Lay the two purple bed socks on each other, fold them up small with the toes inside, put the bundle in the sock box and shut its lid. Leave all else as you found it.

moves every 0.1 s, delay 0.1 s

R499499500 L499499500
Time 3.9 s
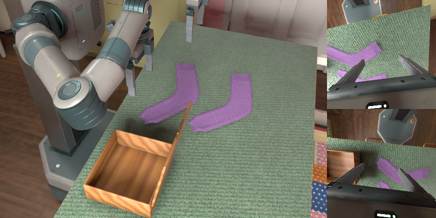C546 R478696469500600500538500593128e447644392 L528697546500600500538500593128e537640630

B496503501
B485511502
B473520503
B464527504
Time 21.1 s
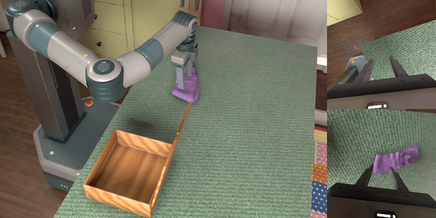C546 R517720495506599510548488587060e456658429 L527706609500600500588500453060e502651689

hold
hold
hold
hold
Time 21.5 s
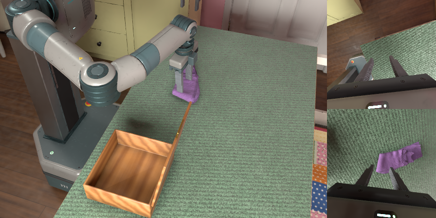C546 R517720493506599510551488585060e452659426 L528706609500600500588500453060e502651689

hold
R499499499
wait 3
R498519501500501500500
R497538502500502500500e500518501
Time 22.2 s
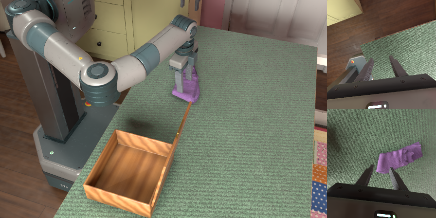C546 R517720492506599510551488585060e452659426 L527706609500600500588500453060e502651689

R497549502500502500500e500525502
R498542501
R501527504
R504513508500500500479
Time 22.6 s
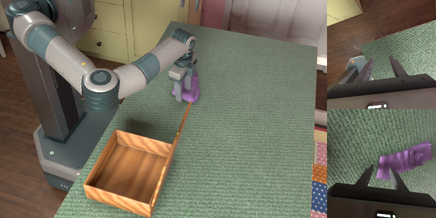C546 R517735493506599510553488584060e452666426 L527706609500600500588500453060e502652689

R506505512
R508505514501500499460
R504505508500500500490
R500506502500500500497
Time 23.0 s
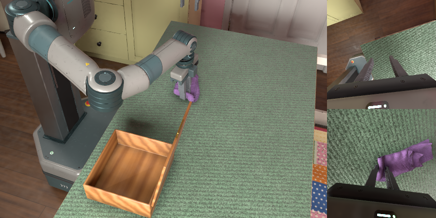C546 R519737497507599511552487584021e455668429 L527706609500600500588500453060e502651689

hold
hold
R497506498499501501500
R498506498499501501491
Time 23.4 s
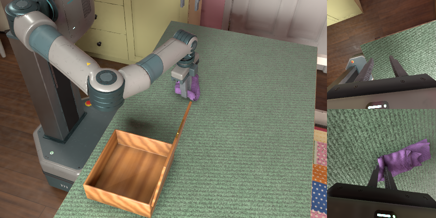C546 R520737498508599511552487584019e455668429 L527706609500600500588500453060e502652689

R499505501499500501491
R500502504499500501494
R502490510499500501494
R502475517499499501494
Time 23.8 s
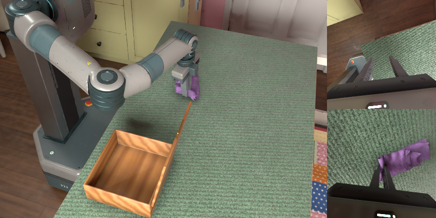C546 R520737499507599511553487584011e456668430 L527706609500600500588500453060e502652689

R502463525496493502500
R501459530493485502500
R500466538491473503500
R499476543492464503500
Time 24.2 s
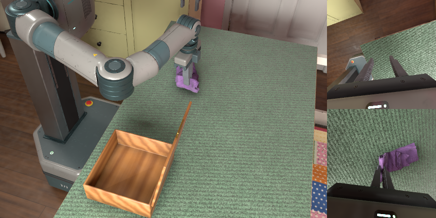C546 R521727507505600507546492588007e463661437 L527706609500600500588500453060e502652689

R499488548494460503500
R500498549497460501500
R500509548499466500500
R500516544500472500500
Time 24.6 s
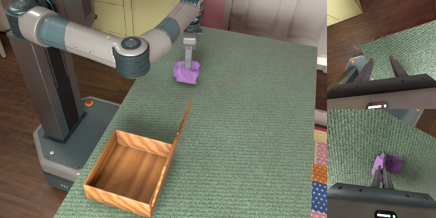C546 R522721523500600500501500600007e474656453 L527706609500600500588500453060e502651689

R500523535500482500500
R500524527501490500500
R498517522
R495507521501499499527
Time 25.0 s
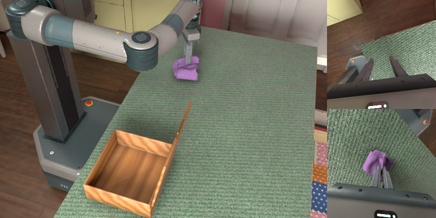C546 R522728537500600499474501597007e479660464 L527706609500600500588500453060e502651689

R493499520
R493497518500500499540
R495497512500500500536
hold
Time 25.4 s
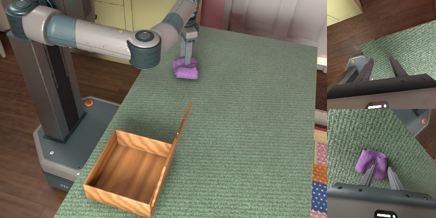C546 R520730545500600500473500596058e481661469 L527706609500600500588500453060e502651689

R499499500
R499496499
R498481502
R498466504500501500500
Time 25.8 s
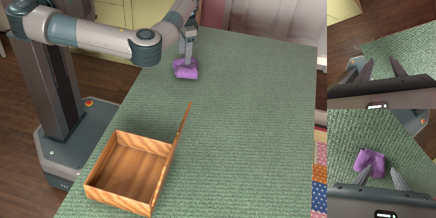C546 R520730546500600500474500596070e481661470 L527706609500600500588500453060e502651689

R498464503500507500500
R498474499500516500506
R499487494500529500500
R500495489500541500513
